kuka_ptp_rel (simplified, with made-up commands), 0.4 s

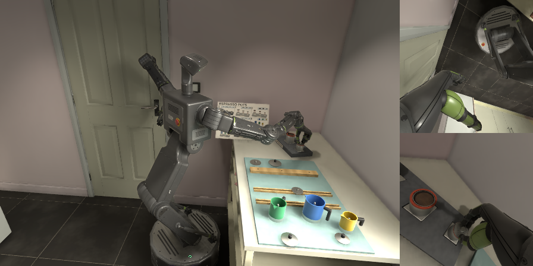R joints 67 29 -48 52 36 -67 34, 701 -336 94, 0 1 -100, 94 -33 0, 21, tips 15 29 124, 24 65 125, 6 65 125, -10 41 63, -22 40 56. L joints 16 133 -61 138 116 -70 31, 26 380 161, -88 -37 -30, -21 -25 94, 96, tips 15 12 123, 21 -106 124, 4 -106 125, -13 -107 122, -28 -104 102. Torso joints 457. Base. Camera -652 -1071 785, 53 74 -42, 82 -58 2

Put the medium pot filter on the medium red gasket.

R: PTP_REL {A1 0.33, A2 3.01, A3 1.25, A4 5.15, A5 1.98, A6 -3.44, A7 -1.88}
R: GRIP(26.2)
R: SET_thumb({thumb_x -0.1, thumb_y -1.2, thumb_z 0.0})
R: SET_middle({middle_x 0.0, middle_y 1.0, middle_z 0.2})
R: SET_ring({ring_x 0.1, ring_y 0.3, ring_z 2.8})
R: SET_little({little_x 0.5, little_y -0.8, little_z 2.1})
L: PTP_REL {A1 0.03, A2 0.06, A3 -0.05, A4 0.07, A5 -0.02, A6 0.05, A7 0.00}
